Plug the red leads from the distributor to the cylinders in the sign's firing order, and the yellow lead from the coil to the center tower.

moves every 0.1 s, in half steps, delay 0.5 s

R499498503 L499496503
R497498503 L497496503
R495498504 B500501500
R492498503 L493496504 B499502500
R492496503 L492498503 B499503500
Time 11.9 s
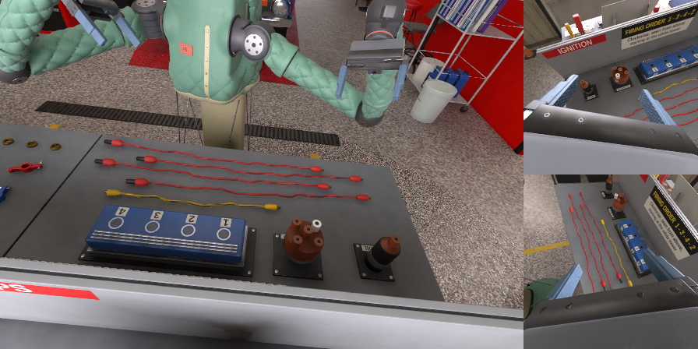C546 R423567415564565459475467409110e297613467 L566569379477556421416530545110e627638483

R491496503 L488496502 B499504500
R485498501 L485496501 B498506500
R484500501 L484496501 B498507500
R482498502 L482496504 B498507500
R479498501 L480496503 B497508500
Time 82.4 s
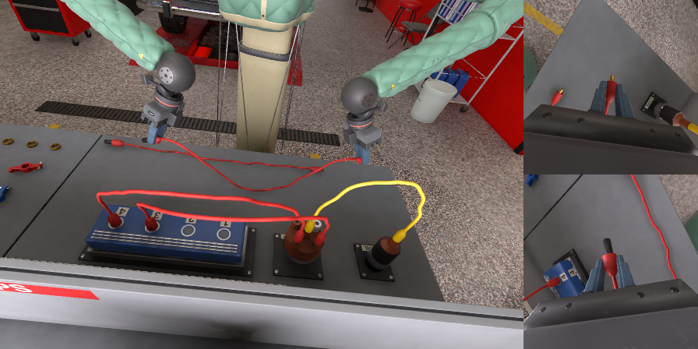C546 R440621391466594489542525587022e360521462 L589624390532594487536476410016e672520453

R559488444478520474500e528536484 L456478452481480525500
R557490445479520475500e532538483 L456482452481482524500
R557492445477520476500e536540481 L454484452479482524500
R559490444477520476500e540540480 L452484451479480526500
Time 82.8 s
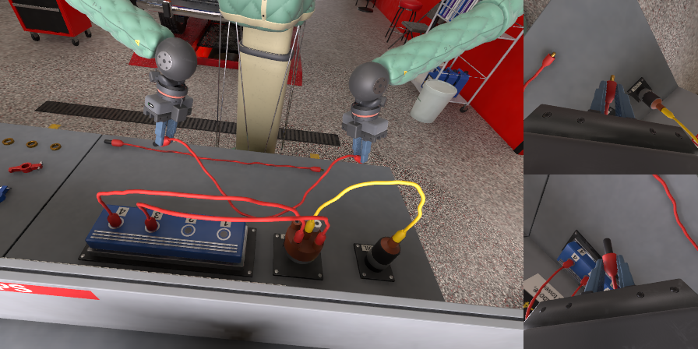C546 R450616381479596479557529577022e362524460 L582618382519596478552472419016e673519454

R557490445476520474500e540542482 L454486450479480526500
R557490445477520476500e541544484 L455486450479480526500
R555494445477520476500e545548483 L456486452479480526500
R555494443477520476500e549548483 L458488451479480524500e474520469
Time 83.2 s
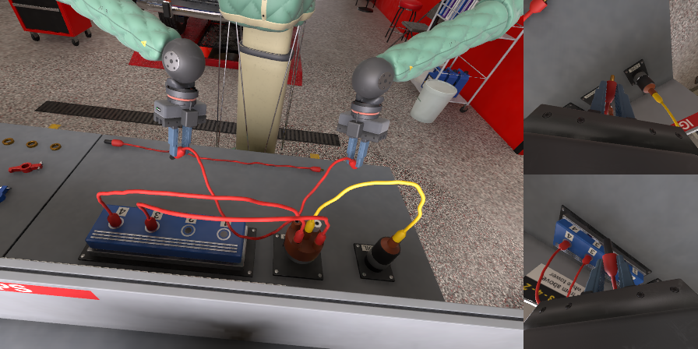C546 R465614366493593465575528560022e368531457 L571614369503594465570473434016e671520451

R555498443477520476500e554554484 L455490450479480524500e470520468
R551506445477520476500e555558488 L455494450481482525500
R547520446477520476500e558566491 L459500448481480525500
R534536452477520476500e554576498 L464510449479480524500
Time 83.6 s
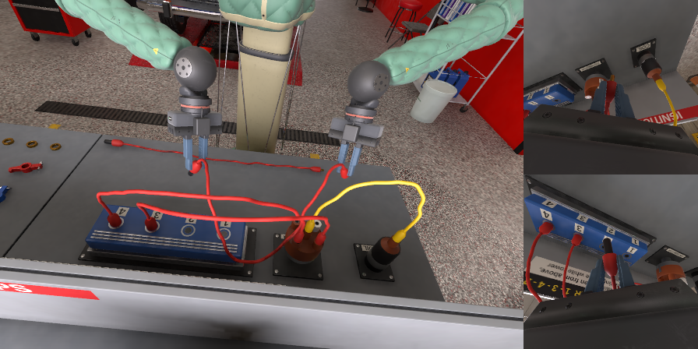C546 R476613355502588453586522545022e375539454 L562612359493588453583478448016e668523448

R522550459478518478500e551584508 L469520452479482524500
R509558470484512484500e544572510 L479534463485486518500
R501552483490506491500e536552507 L494538475492492509500
R497540492494504496500e530532500 L497532486495498504500
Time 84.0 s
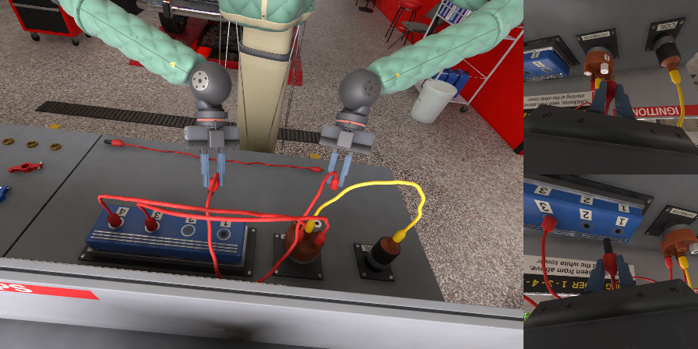C546 R489615340509577436596510526022e384550452 L552611346485577438593490466016e663527442

R497526497e527518497 L500522494
Re523510494 L499508498
R499502503
hold
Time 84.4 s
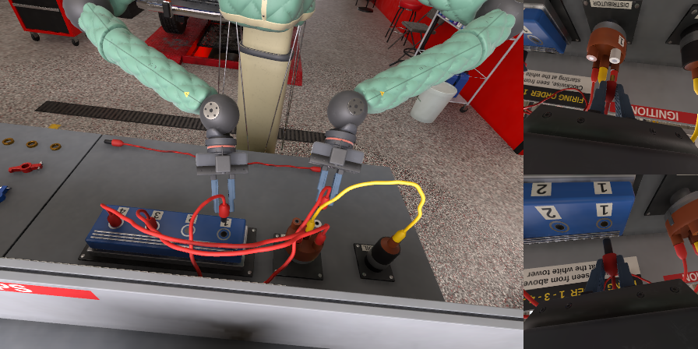C546 R492625333512568428599501516022e391564455 L548617337483568429597499476016e658536439

hold
hold
R499496503 L499496503
R499494503
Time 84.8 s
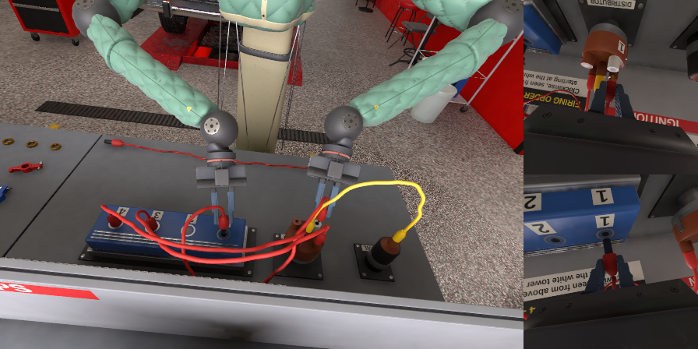C546 R492630332511567426599500515022e392566455 L548622335482567427597500476016e657538439

hold
R499494504
hold
hold
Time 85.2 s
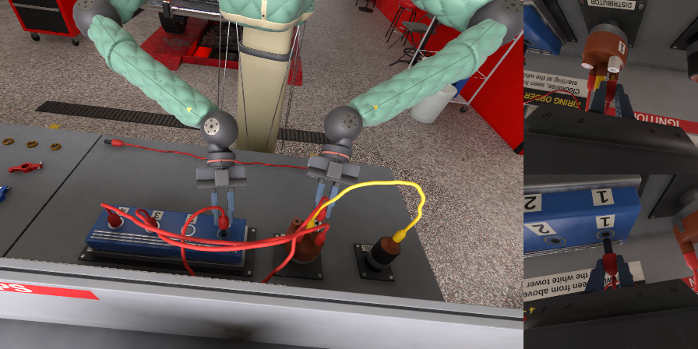C546 R492630332511567426599500515022e392566455 L548622335482567428597500476016e657538439

hold
hold
R499504503 L499502503500498500500
R498512501501500502500 L497506503
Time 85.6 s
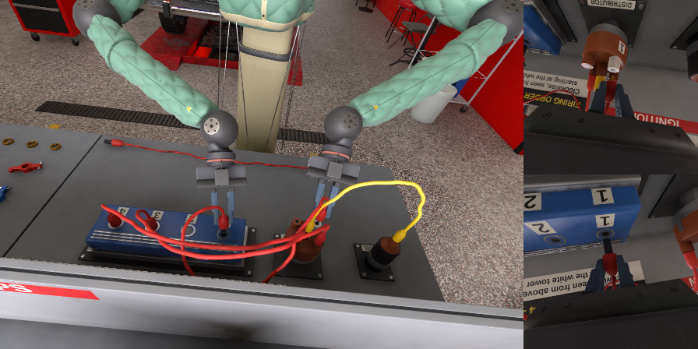C546 R492630332511567426599500515022e392566455 L548622335482567428597500476016e657538439

R498512501 L497508503500498500500
R499508503 L499510503
R499512504 L499512503
R499514504 L499514503
R499512503 L499512503
hold
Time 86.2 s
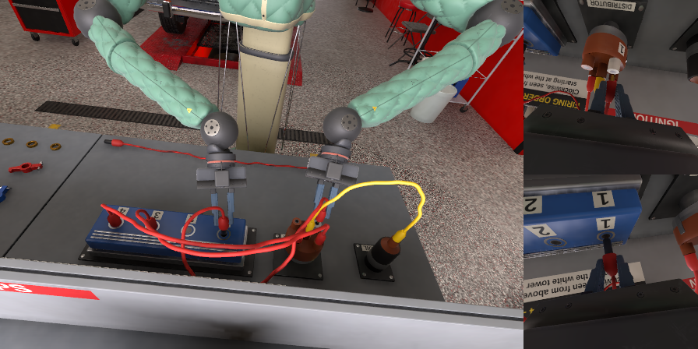C546 R492632332511567427599500515022e393567455 L548623335483567428597500477016e656539438

hold
hold
R499514503 L501514502
R499532503e524514496 L499524503
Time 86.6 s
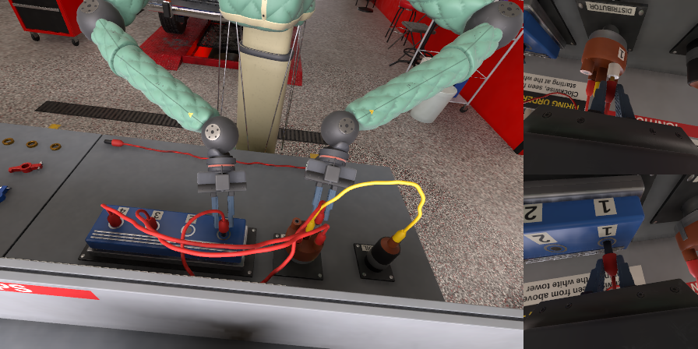C546 R492635332511567426599501515022e394569456 L548626335483566427597500478016e655540438

R499542503e527518497 L499530503
R498542501e527518499 L498534501
R498536501e525516498 L498534501
R498534501
R498528501 L498528501
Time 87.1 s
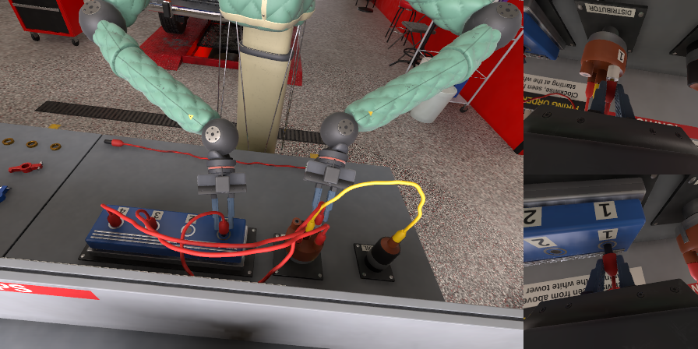C546 R492638332511566426599501515022e395570456 L548627335483566427597500478016e655541438

R498518501 L499518503
R499506503 L499506503
R499498503 L499496503
R499494503
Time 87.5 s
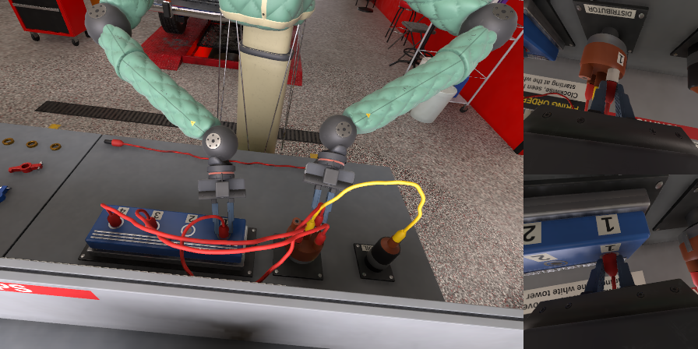C546 R492641332511565425599500515022e397572456 L548628335483564425598500478016e654543438

L499494503
hold
hold
R499494503500500500515 L499496503500500500515
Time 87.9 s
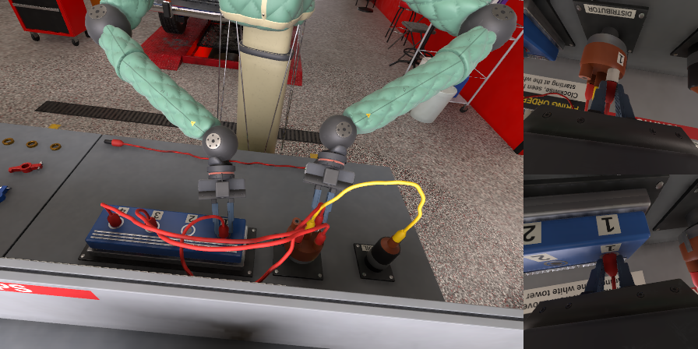C546 R492641332511566426599501515022e396572456 L548628335483566426597500478016e655542438

hold
hold
hold
R498490511 L500488513
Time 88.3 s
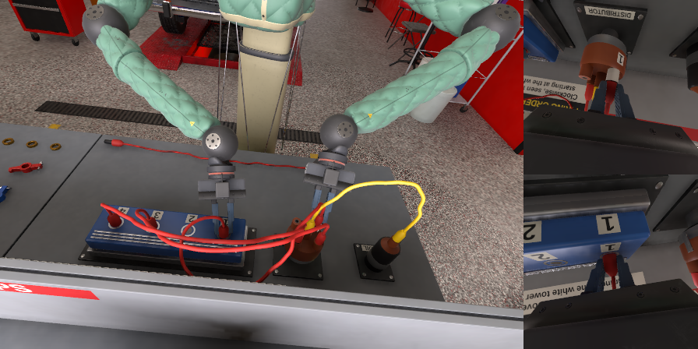C546 R492641332511567426599501515022e396572456 L548628335483567428597500478016e655541438

R494476527e491492499 L505474528e507488502
R490462544e474486505 L509462544e517480511
R483454556503498501500e463482508 L511456557501502497500e522480520
R469456565506494506500e453470510 L511460564506506492500e523476518
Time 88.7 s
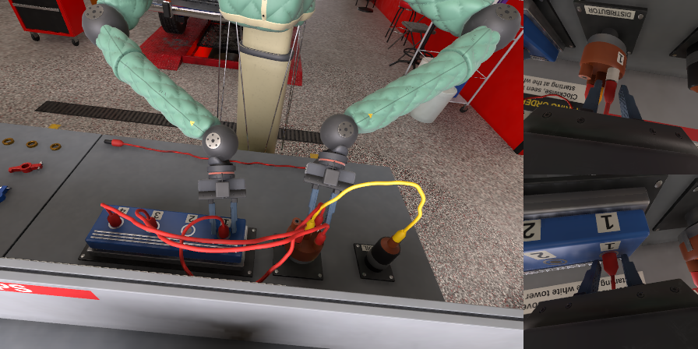C546 R492640332511567426599501515037e396571456 L548628335483567428597500478031e655541438

R454466571513488514500e447452505 L511476562511514483500e513474508
R442476566519482519500e448440503 L508490554516518478500e508474497
R437484562522480522500e450438502 L507496552517520475500
R434488561523480524500e456438502 L509498550519520475500
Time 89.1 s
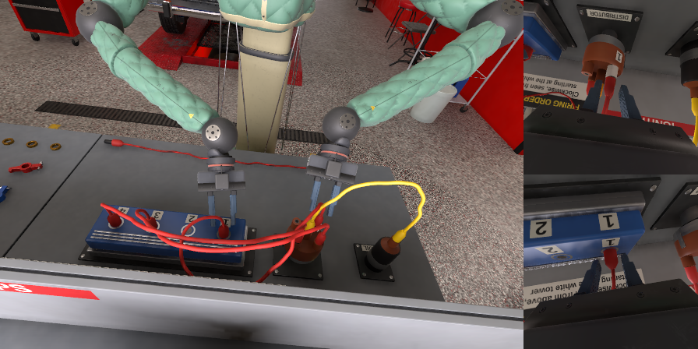C546 R490633340511567427599501516037e387568459 L550621343483567428597500477031e661536442

R432490561523480524500e459440503 L510500549519520475500
R431490559522480522500e462444507 L509500550519520476500
R431490559523480524500e467448507 L507502552519518476500
R431488559523480524500e472448505 L509504552517518475500
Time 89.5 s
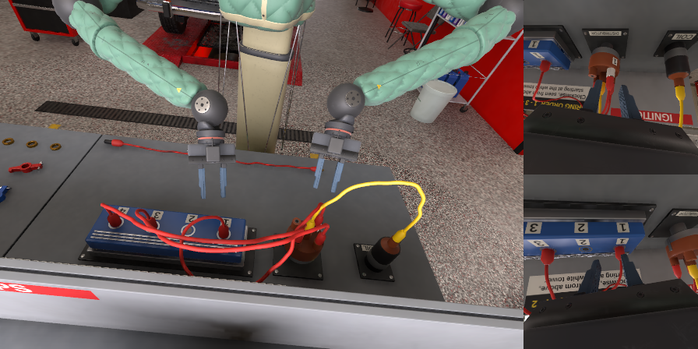C546 R480628352510575435596509525037e373556461 L552618354485575436594490467031e665530445

R430492560523482524500e473452507 L511506551517520475500
R429490558522482522500e475456508 L510508549519520475500
R430490555522480522500e476458510 L509510545517518475500
R428494556523480524500e477462512 L508512548518518477500
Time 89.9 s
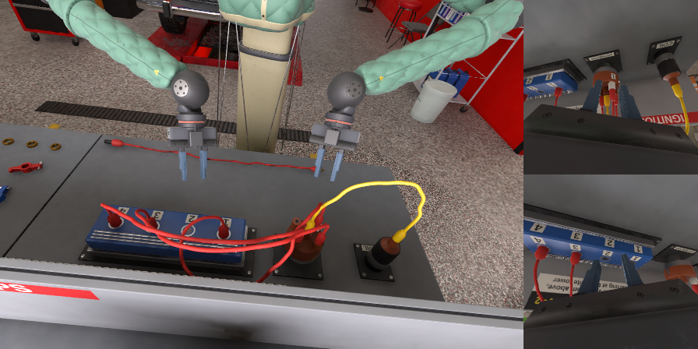C546 R466626365505586449589520541037e363543464 L554618365491585449585479451031e665526445

R430498560523480524500e482470510 L510514547519520476500
R428500561521482525500e484470510 L510516547519520475500
R429506558520482523500e486474509 L511518545517518475500
R430512555522482522500 L510520543517518475500
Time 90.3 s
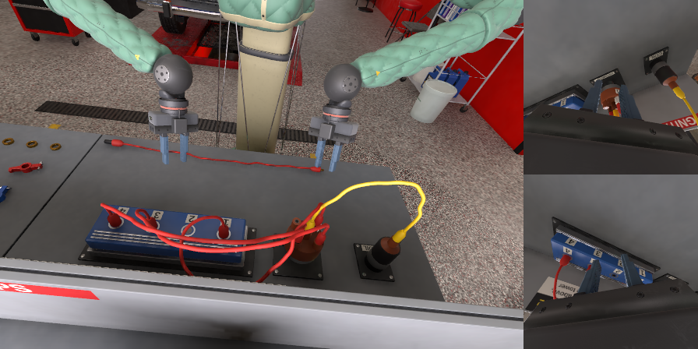C546 R449624379494593465576527559037e355533468 L557621376503593462570471435031e664524443

R430518555523482524500 L510522543517520475500
R432522555523480524500 L510522541517520475500
R434526554520480523500e500494500 L509524539517518475500
R433530552520482523500e498492501 L509526539519518475500
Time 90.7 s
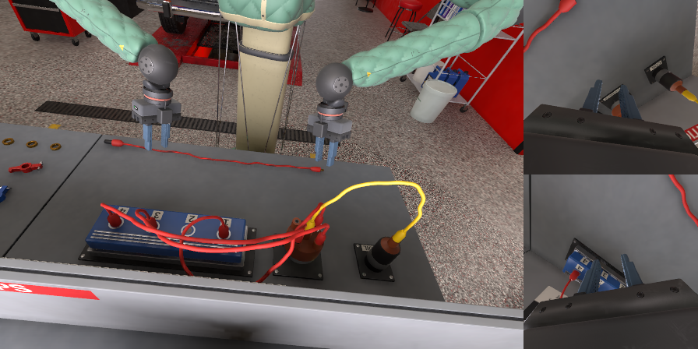C546 R436624389483596476563529572037e349525472 L559624385513595473556470423031e661524440

R433532552520482523500e503498497 L508526537519518475500
R435532552522482522500 L510526537517520475500
R435532552522482522500 L510526535517520475500
R437530551520482523500 L509526533518518477500
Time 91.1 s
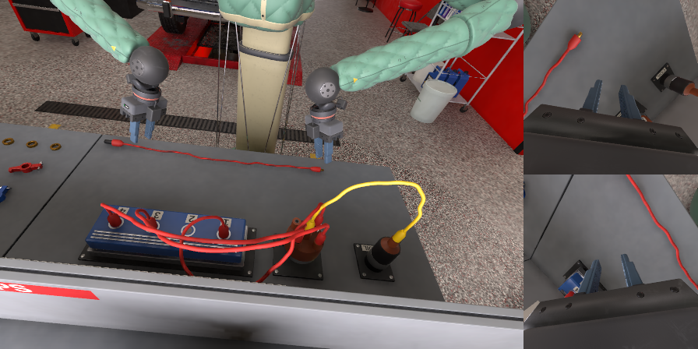C546 R421629401469594489547525585037e345522475 L561630394528594482538472412031e656526435

R435530552521480525500 L508526535519518476500
R436530549520480523500e496530508 L510524535517520475500e450518466
R440528546518482521500e494536513 L509526533517520475500e448518465
R447524543515486518500 L507524532516518478500e449520469
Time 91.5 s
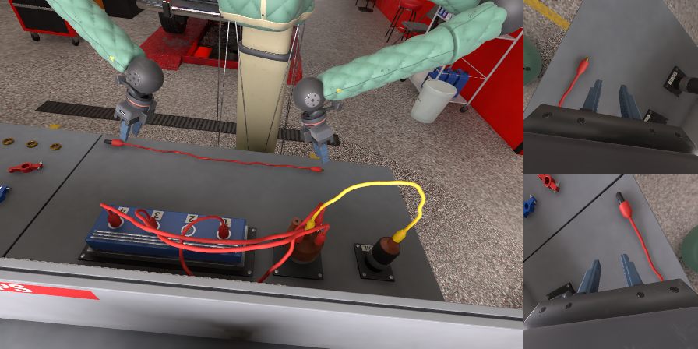C546 R407636412455589498531517594037e344521477 L564636401543590489520479404031e649529429

R460518533511490513500e499520504 L506522530513514481500
R475512521507494508500e497526510 L506516525510510486500
R489504510 L503506514
hold
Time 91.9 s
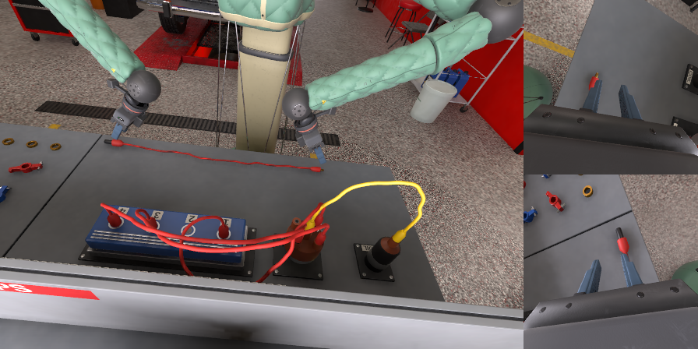C546 R392645424438579504512505599037e342525480 L566644409559580494500492400031e640533423

hold
L501498502
hold
hold
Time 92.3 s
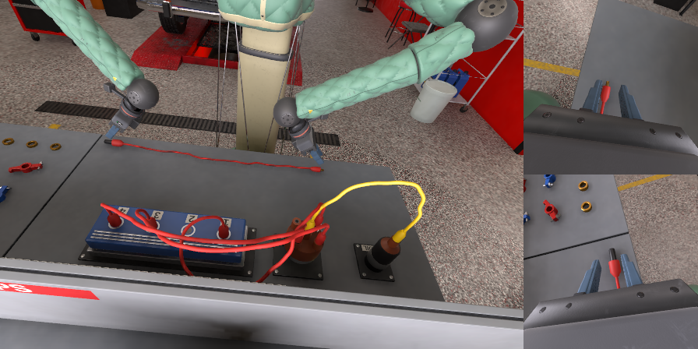C546 R386648428433574505507500600037e341528482 L567647413567574494492500400031e635535420

L501498502
hold
R501498502
hold
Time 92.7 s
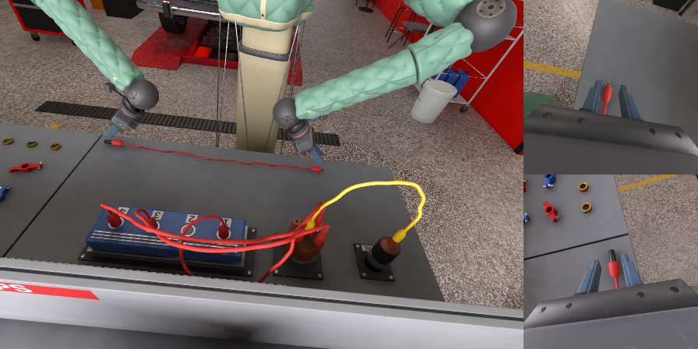C546 R386648428433574505507500600037e341528482 L567648413566575495492500400031e635535420

hold
R501520504500502500500 L499518503
R501540504 L499538503499502498500
R501544504 L498544501
R501538502 L498538501
R501530502 L501530502
R499522504 L499522504
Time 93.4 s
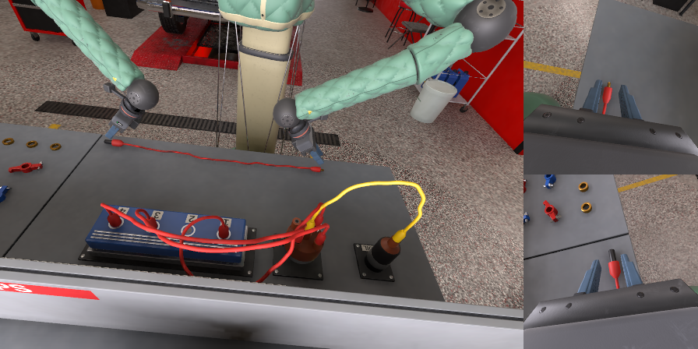C546 R386649428433574505508500600037e342529482 L568649414566575495492500400031e635536420

R499512504 L499512504
hold
hold
R501498502499500498463 L498496501500500500469
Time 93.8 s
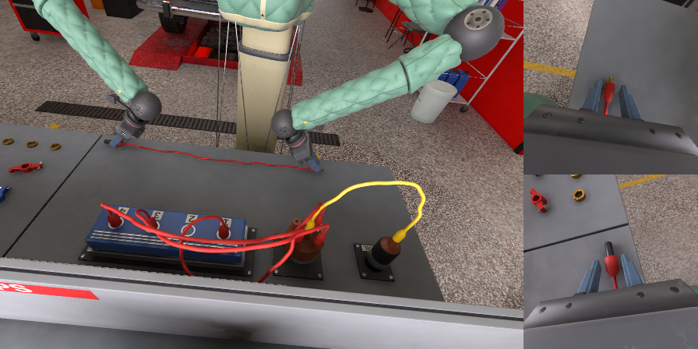C546 R386658428433574506508500600037e344535480 L568658413567574494491500400031e632541420

hold
hold
hold
hold
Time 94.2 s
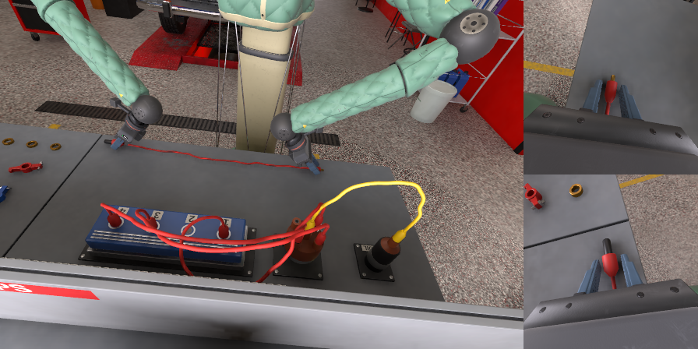C546 R386660428433574506508500600037e344537480 L568660414567574494491500400031e631543420

hold
R506476494e508490487 L496476495
R514454485497502499500e507478483 L494452487499498503500e500474494
R522436478494506496500 L492438484494494506500
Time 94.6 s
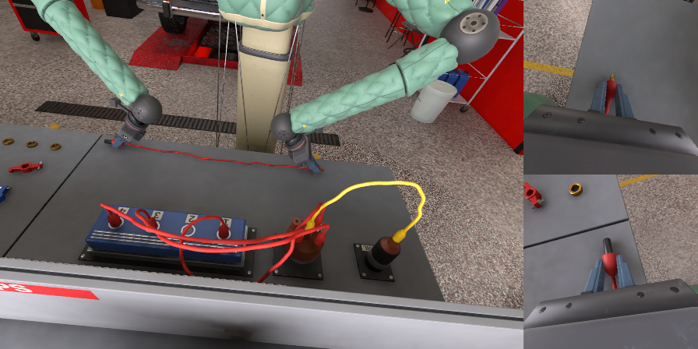C546 R386660428434575506508500600022e344536481 L568660413567574494491500400016e631543420

R526430476489510491500 L492432482489488512500
R529426473482516485500 L490438482485484518500
R530426471479520482500 L488442483482480521500
R531426468478522480500e487476511 L488446483480478522500
R531430466478522480500e490478508 L488448483480478522500e532476519
R538434462476520479500e493486504 L487448479481478524500e530474519
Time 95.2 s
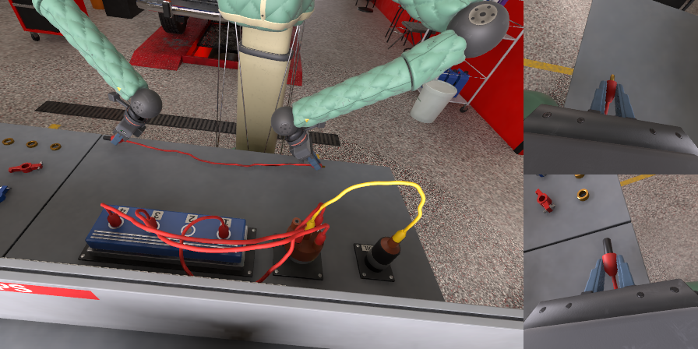C546 R391648423436577504512504599022e343530480 L566649409563577494496495400016e636536421

R541438459476520481500e498492501 L485448475481478524500
R547444452476522481500e506498492 L484450472481478524500
R550452449476522479500e512502485 L483454470480480522500
R555460445476520479500 L482456466480478522500
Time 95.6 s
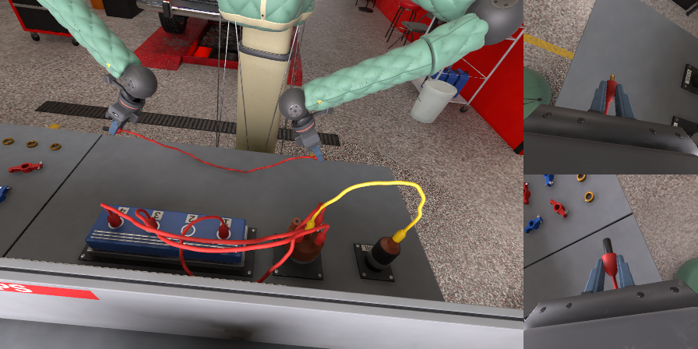C546 R398633416449586500529517594022e339524484 L563637405551586491514481403016e645530426

R557468443476520479500 L479458463480478522500
R558478440476520481500 L478462459481480524500
R559482438476522481500 L476466455481480524500
R562488439476522479500e535528465 L478470453478478522500
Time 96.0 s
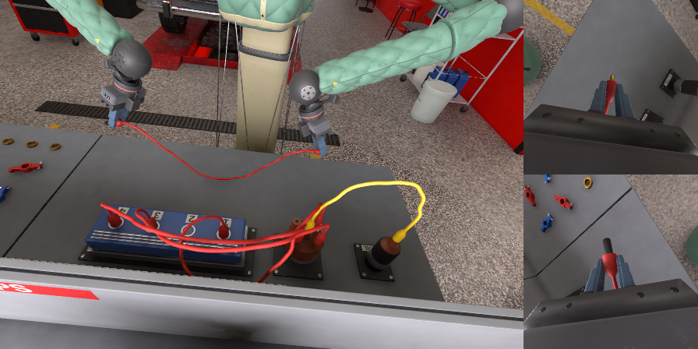C546 R407622407460591493545526585022e338522484 L561628400539591486531473409016e653525432

R562492439476520479500e533528468 L475474451478478522500
R561492437476520479500e535530467 L474476450479478524500
R561492437476520479500e538536468 L474480448481480524500
R562490439474520479500e540536467 L474484448480480522500
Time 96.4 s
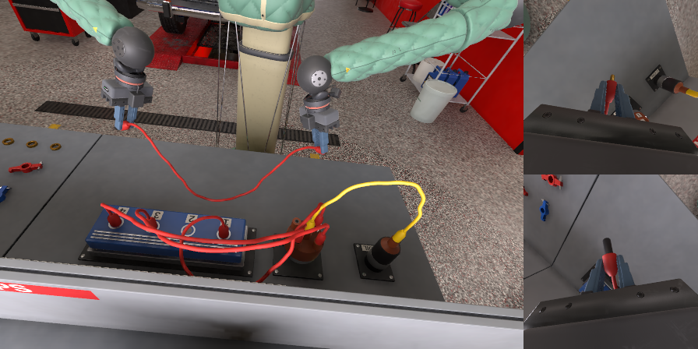C546 R419616394472594482562532572022e342526480 L556620391526594478550467420016e656524435

R560490440475520481500 L474486448480478522500
R560492440476520481500 L474486448479478524500e485512488
R559490438476520479500 L476488449478480522500e485512488
R560492440476522479500 L476486447478480522500e480516486
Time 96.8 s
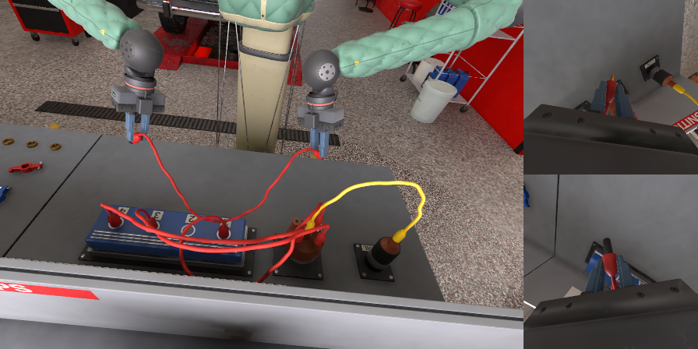C546 R433615379483594470577532555022e349531474 L551615379514593467569467435016e657524436

R557492438476522481500 L476488447480478522500e480520484
R559494438476520481500 L476490447481478524500e477520482
R558498436474520479500 L475492445479478524500
R553506438474520479500 L477494444478480522500
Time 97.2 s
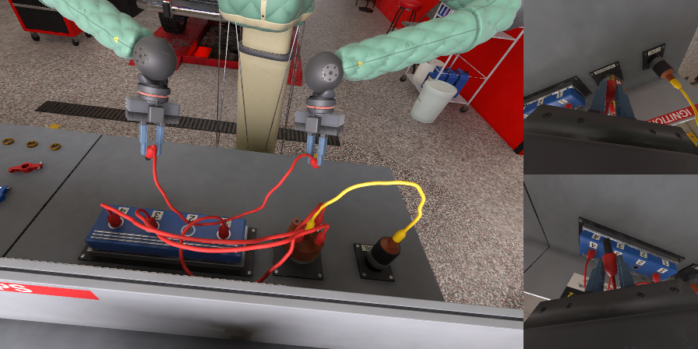C546 R448613363492588454590526534022e357538468 L545612365504588453585472455016e656526435

R548520441476520481500e566558477 L478502448480480522500
R537538447476520481500e564564484 L480510448480478522500
R521556457477520482500e558572495 L484520453480480522500
R507560470483514489500e549564500 L488532464484486516500
